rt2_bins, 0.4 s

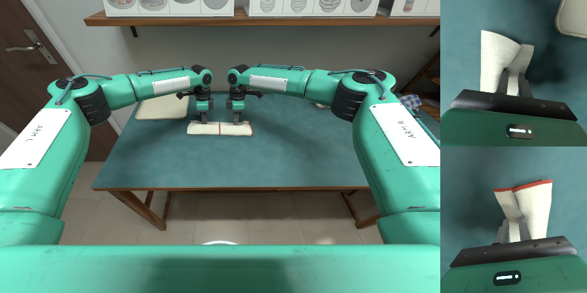R 689 -72 797, -13 0 -99, -99 -2 13, 22. L 688 71 796, -13 -1 -99, 99 3 -13, 21. Base. Head 0 50. Camera 133 0 1287, 64 0 -77, 0 -100 0

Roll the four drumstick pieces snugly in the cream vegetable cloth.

0 125 128 130 128 114 128 214 126 128 131 128 113 128 218 128 128 128 128 128
